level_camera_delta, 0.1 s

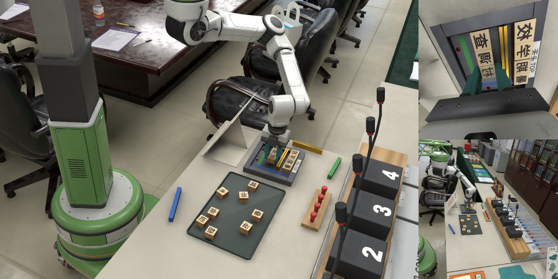R 264 1005 1224, -1 100 1, 91 1 -43, 33. Base. Camera 1042, 2 61 80, 100 -3 0

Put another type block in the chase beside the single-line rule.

R497475498 B500500500
